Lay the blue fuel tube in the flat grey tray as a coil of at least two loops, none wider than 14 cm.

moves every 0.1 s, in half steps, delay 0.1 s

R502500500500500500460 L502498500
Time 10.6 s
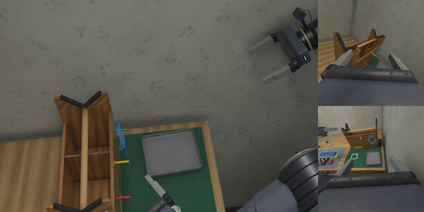C551 R549722466412542478480509598110e662665441 L466727376446520582577472557110e551660343

R486508497500500502460
R461520496500502502460
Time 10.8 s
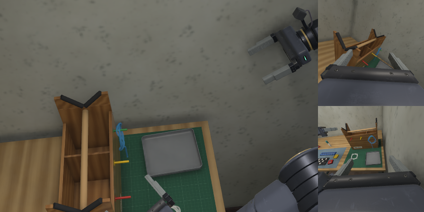C551 R548722466412541478480508598110e661665442 L466727376446520582577472557110e551660343

R439532492500502504500 L500500500
R425538491503504506500
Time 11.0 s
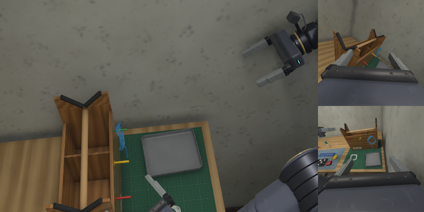C551 R543725466411541479481508598105e658664445 L466727376446520582577472557110e551660343

R419540490503504506460
R416542488503504506460
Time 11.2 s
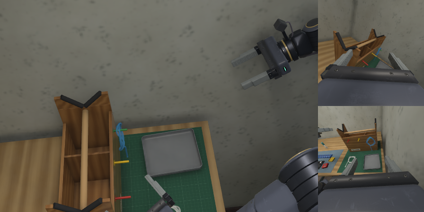C551 R535729464410539480482507598076e651663451 L466727376446520582577472557110e551660343

R414544488503504508474
R415544490503504508500
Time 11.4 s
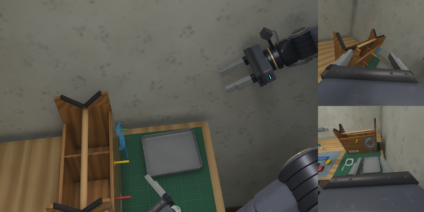C551 R523735463409537482483506598042e635664460 L466727376446520582577472557110e551660343

R415544490501504506500
R412544489501504506500
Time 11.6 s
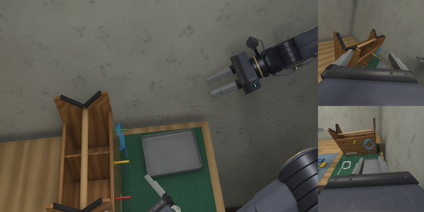C551 R516739462408536483484505599043e630665463 L466727376446520582577472557110e551660343

R412542489503504508500
R415542490503504508500
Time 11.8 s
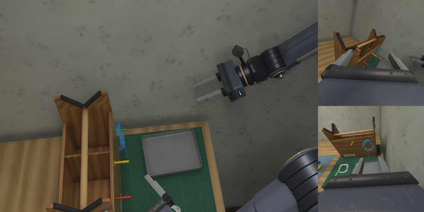C551 R504745461407533484485504599043e613670467 L466728376446520582577472558110e551660343

R413542491503506508500
R413542491503506508500
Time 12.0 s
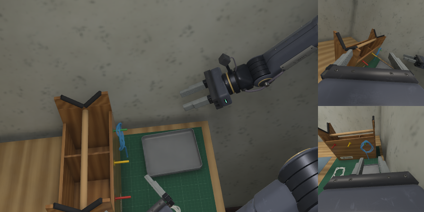C551 R497749460406532486486504599043e607671467 L466728376446520582577472558110e551660343

R412542489503504508500
R415542490503504508500
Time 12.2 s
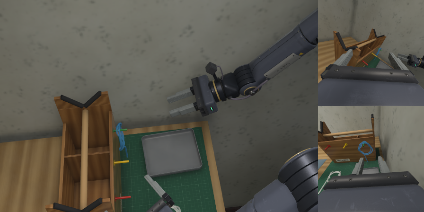C551 R487754458405530488488502599043e596676466 L466728376446520582577472557110e551660343

R419540492503504508500
R427534493501504506500
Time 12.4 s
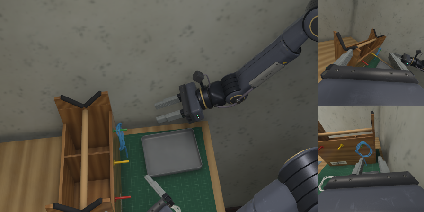C551 R475760457404527489489501599043e582684464 L465728376446520582577472557110e551660343

R439526494501504506500
R449522495
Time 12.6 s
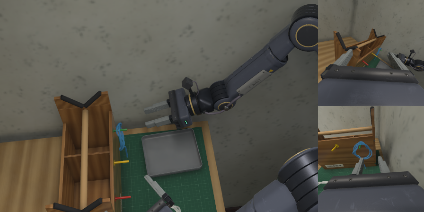C551 R469763457404526490490501599043e578687463 L465728376446520582577472557110e551660343

R470512497
R488502499
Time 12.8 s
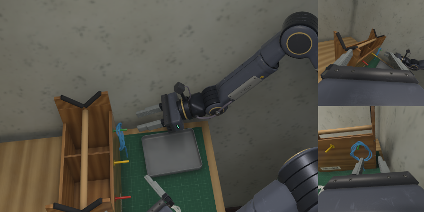C551 R464766456404525491491500600043e573691462 L465728376446520582577472557110e551660343

R500498500500500502500
hold
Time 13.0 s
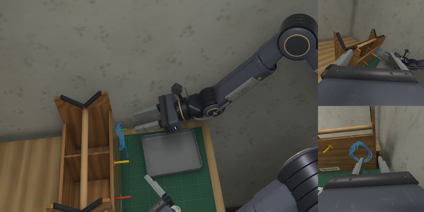C551 R463766456403524491491500600043e572692462 L466728376446520582577472557110e551660343

hold
R492500499
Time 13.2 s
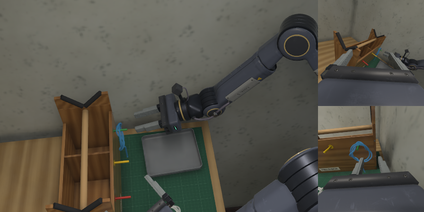C551 R463766456403524491491500600043e572692462 L466728376446520582577472557110e551660343

R476504496
R465508493
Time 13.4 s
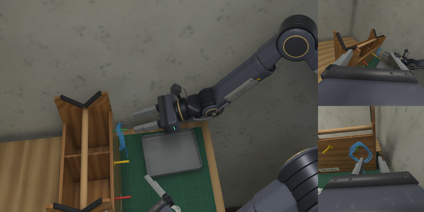C551 R461766456403524491491500600043e570694461 L466728376446520582577472557110e551660343

R461508494
R463508494
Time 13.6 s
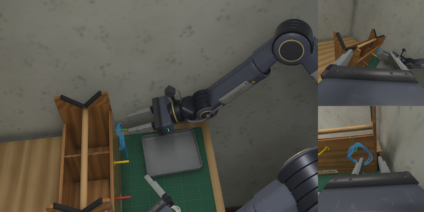C551 R457767455403524491491500600043e569696461 L465728376446520582577472557110e551660343

R469506495
R476504496
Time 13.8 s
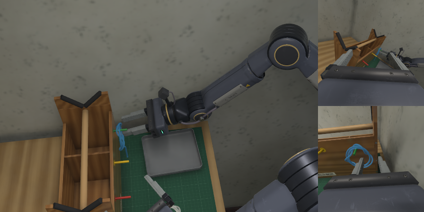C551 R453768454403524491491500600043e566699460 L465728376446520582577472557110e551660343

R482502498
R488500499
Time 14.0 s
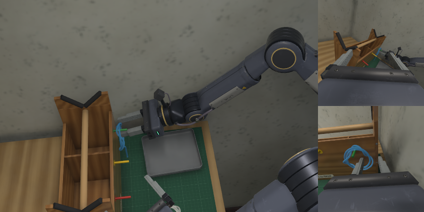C551 R450769454403524491491500600043e564702460 L465728376446520582577472557110e551660343

hold
hold
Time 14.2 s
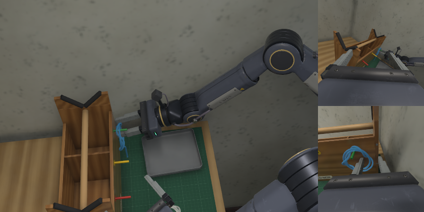C551 R449769454403524491491500600043e564702459 L465728376446520582577472557110e551660343

R504498500500502500464
hold
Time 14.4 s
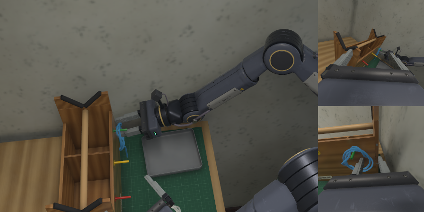C551 R449769454403524491491500600043e564702459 L466728376446520582577472557110e551660343

R502498500
hold
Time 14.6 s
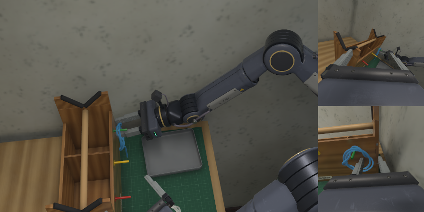C551 R449769454403524492491500600033e564702459 L465728376446520582577472557110e551660343

hold
hold
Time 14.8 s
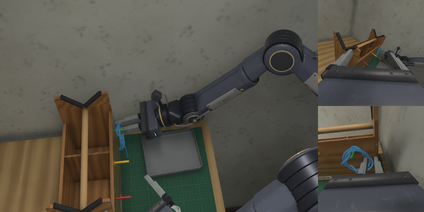C551 R449769454403524492491500600007e564702459 L465728376446520582577472557110e551660343

hold
hold
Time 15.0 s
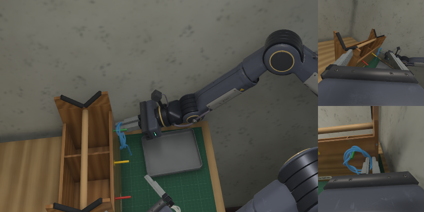C551 R449769454403524492491500600007e563702459 L465728376446520582577472557110e551660343

R502498500500500500497
hold
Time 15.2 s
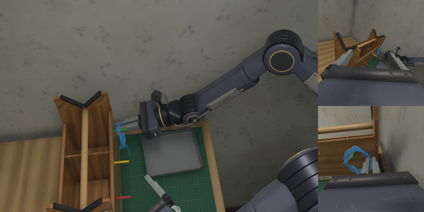C551 R449769454403524492491500600007e563702459 L465728376446520582577472557110e551660343

R504498500500500502505
hold
R512494501500500500500
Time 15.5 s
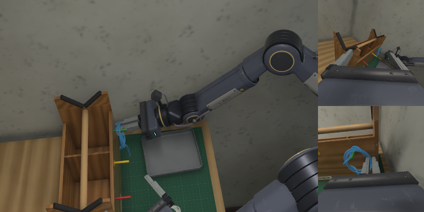C551 R449769454403524492491500600007e563702459 L465728376446520582577472557110e551660343

R526490503
R541488504500500496500
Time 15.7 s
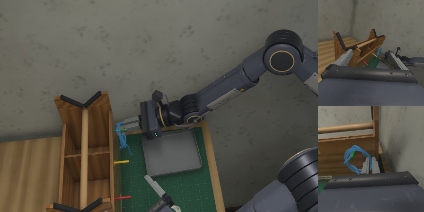C551 R450769454403524492491500600006e565700459 L465728376446520582577472557110e551660343

R551490505497504492500
R549492505494508484500
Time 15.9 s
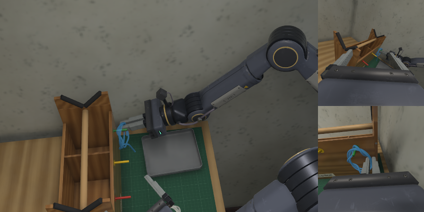C551 R455768455404526492492500600006e568696459 L465728376446520582577472557110e551660343

R541494504492512477500
R534494503489516471500e522454460
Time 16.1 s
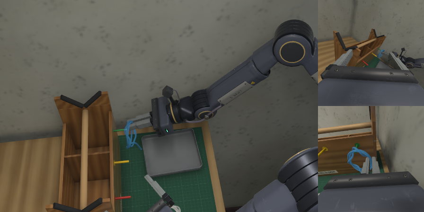C551 R459767455405530494494502600006e569693459 L466728376446520582577472557110e551660343

R534494499489516471500e519456450
R536494496489516469500e520462456
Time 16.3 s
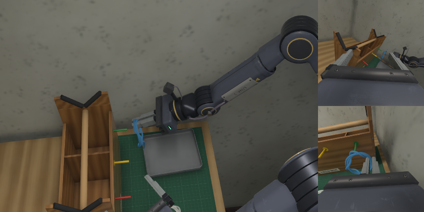C551 R463767456408540498501507600006e572688455 L466728376446520582577472557110e551660343

R536498496489518469500
R536500496491518471500
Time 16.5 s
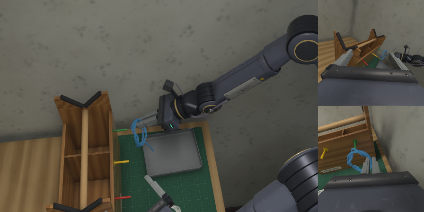C551 R467766455415552502509511599006e576682448 L465728376446520582577472557110e551660343

R538502494491516469500
R539504492489516469500
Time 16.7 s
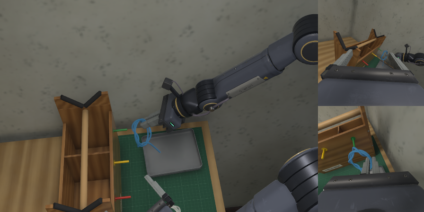C551 R470767455420559505515513598006e577681447 L465728376446520582577472557110e551660343

R537506490489516471500e513492505
R535512488489518469500e505500514
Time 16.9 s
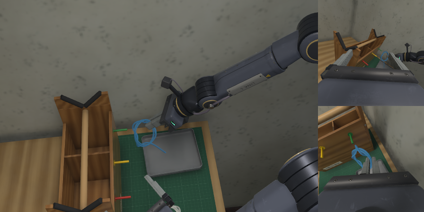C551 R474767454428569507523515596006e579679446 L466728376446520582577472557110e551660343

R535516492489518469500e500504516
R531520491489516471500e494510517
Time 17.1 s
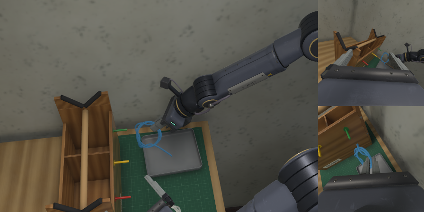C551 R478769452439579508533515593006e579679448 L466728376446520582577472557110e551660343

R529524491489516471500e486518519
R521520494492512477500e487516515
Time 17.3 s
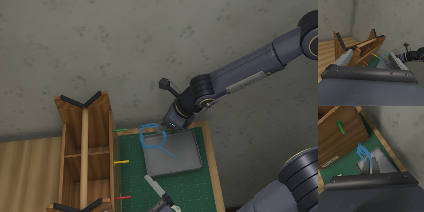C551 R482772452448585509540515590006e578681450 L466728376446520582577472557110e551660343

Re493510507
hold
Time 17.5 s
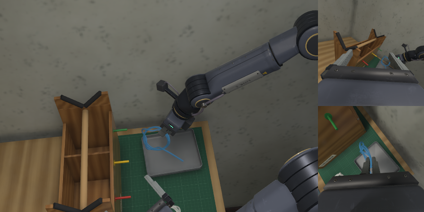C551 R483774451454589508544514589006e577681451 L465728376446520582577472557110e551660343

hold
hold
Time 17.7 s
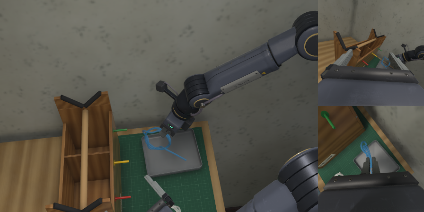C551 R483774451455589508544514588006e577682451 L465728376446520582577472557110e551661343

hold
R504498500
R504496500
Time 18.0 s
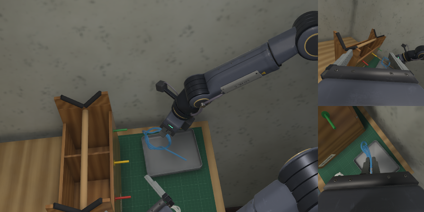C551 R483774451455589508544514588006e577682451 L465728376446520582577472557110e551661343

R504496500
hold
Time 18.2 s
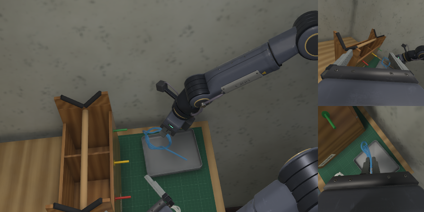C551 R484773451455589508544514588006e578682451 L465728376446520582577472557110e551661343

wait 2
R504500500
R506514499500500498500e493508509
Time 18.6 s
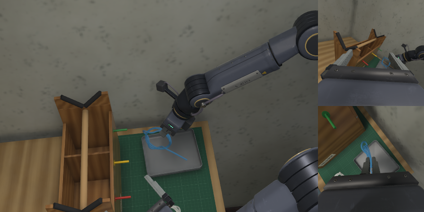C551 R484774451455589508544514588006e578682451 L465728376446520582577472557110e551661343

R508528501e488516517
R508538503500500496500e486520521
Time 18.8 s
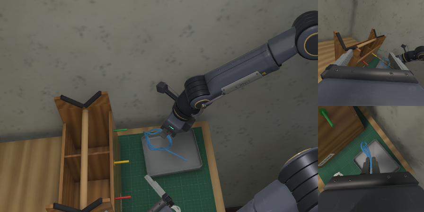C551 R484777451456589508544514589006e577683453 L465728376446520582577472557110e551660343

R511540505500500496500e488520521
R513536513500500496500e492518519
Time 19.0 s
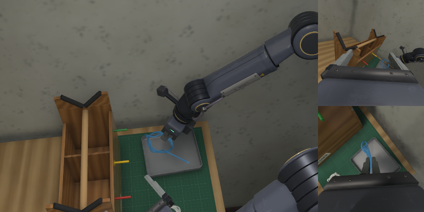C551 R485781452458590508545513589006e575685455 L465728376446520582577472557110e551660343

R516532517e494514517
R516530519500500498500e495512515
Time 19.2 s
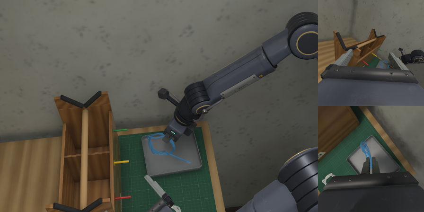C551 R486784453458591508545513589006e575686456 L465728376446520582577472557110e551661343

R516530519500500496500e493512513
R514532515500500496500
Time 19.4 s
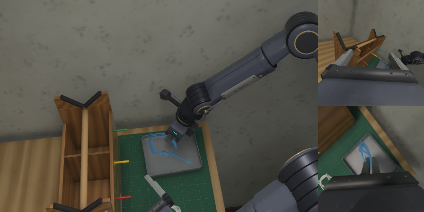C551 R488789456460591507545512589006e574688459 L466728376446520582577472557110e551660343

R509530509
R507526505500500498500
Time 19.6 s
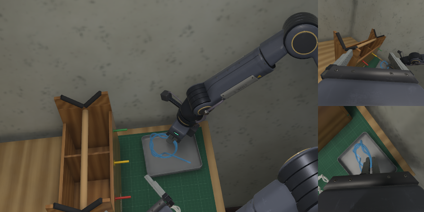C551 R489791456461592507545512589006e574689459 L465728376446520582577472557110e551660343

R504518504500500498500
R502510502
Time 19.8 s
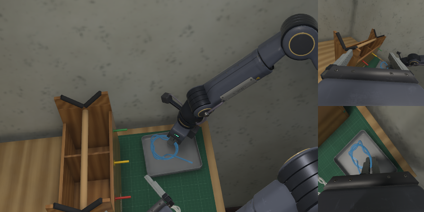C551 R489794457461592507545512589006e572690460 L465728376446520582577472557110e551660343

hold
hold
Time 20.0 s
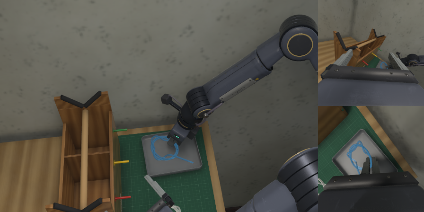C551 R489795457462592507545512589006e572691460 L466728376446520582577472557110e551660343

R504498500500500500522
hold
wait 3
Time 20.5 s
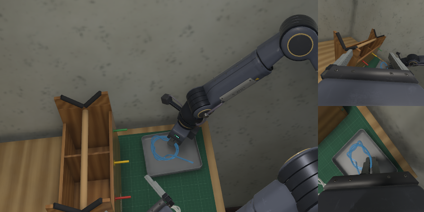C551 R489795457461592507544512589011e572691460 L465728376446520582577472557110e551660343

hold
R502494500
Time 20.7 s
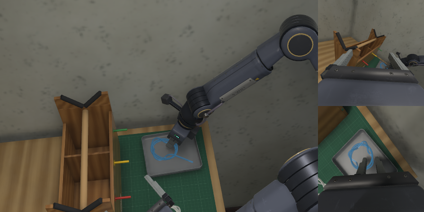C551 R489795457462592507545512589028e572691460 L465728376446520582577472557110e551660343

R504478500
R506460499500500500540
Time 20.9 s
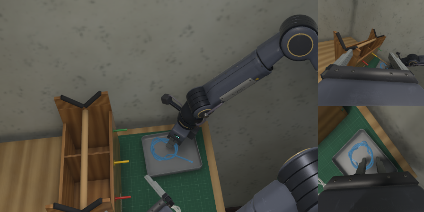C551 R489794457462592507545512589028e573690460 L465728376446520582577472557110e551660343

R512442497500500500540
R518428496500500500528
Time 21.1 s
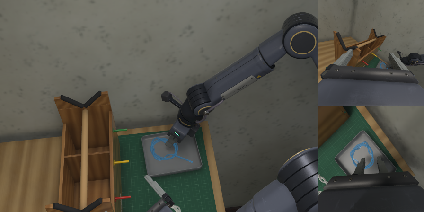C551 R489791457462592507545512589042e574689460 L465728376446520582577472557110e551660343

R526416495
R530410495
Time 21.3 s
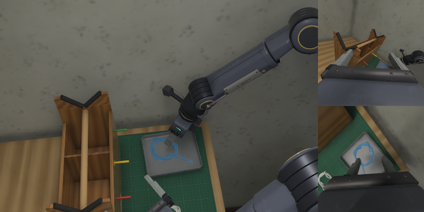C551 R492781456462592507545512589070e581682461 L465728376446520582577472557110e551660343

R532418495e550460493
R528432495
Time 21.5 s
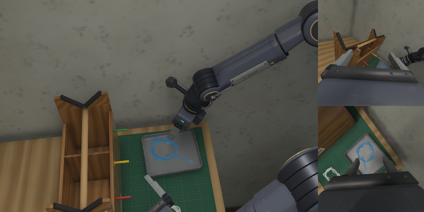C551 R494773456462592507545512589070e584680461 L466728376446520582577472557110e551660343

R518460496
R508486499
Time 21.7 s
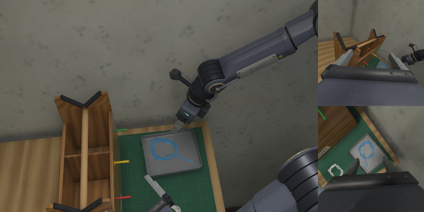C551 R497766455461592507545512589070e589676460 L466728376446520582577472557110e551660343

hold
hold
